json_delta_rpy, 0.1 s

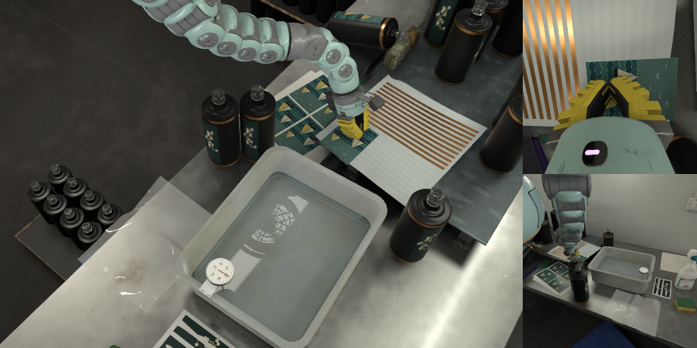R 294 448 87, 30 30 -90, 71 -71 0, 0. Camera 1008 114 1023, -55 8 -83, 13 99 0

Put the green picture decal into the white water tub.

{"arm": {"position": {"x": -1.4, "y": 0.7, "z": 0.1}}}
